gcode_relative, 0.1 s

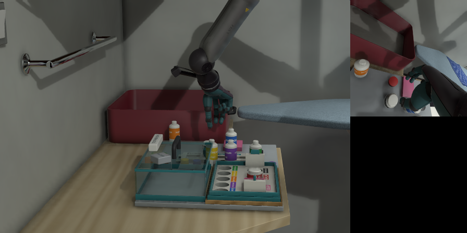R 602 -95 106, -1 0 -100, -4 -100 0, 49, tips 15 15 125, 24 79 126, 6 78 126, -10 40 66, -21 39 60. Base. Camera -86 1557 541, 44 -87 -23, -90 -44 -2

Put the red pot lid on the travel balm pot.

G91 G1 X4.8 Y-5.5 Z-3.9 A0.0 B0.0 C-1.7 S48.5
